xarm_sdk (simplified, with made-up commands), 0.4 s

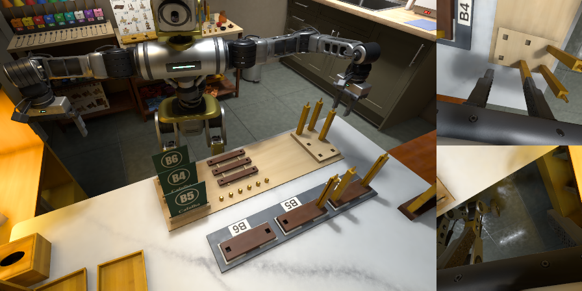R 249 -400 1033, 0 0 -100, 0 -100 0, 110. L 236 564 998, 1 0 -100, -96 -26 -1, 46. Base. Camera 854 4 1512, -70 10 -71, 16 99 -1
right.set_servo_cartesian([249.4, -400.4, 1032.6, -180.0, 0.0, 0.0])
right.set_gripper_position(850)
left.set_servo_cartesian([236.0, 564.0, 997.9, -179.4, -0.2, -74.7])
left.set_gripper_position(352)
base.move(0.0, 0.0, 0.0)

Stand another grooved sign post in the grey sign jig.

right.set_servo_cartesian([249.4, -400.5, 1032.4, -180.0, 0.0, 0.0])
left.set_servo_cartesian([177.5, 584.5, 982.4, -179.6, 0.2, -74.7])
base.move(-0.1, 0.0, 0.0)
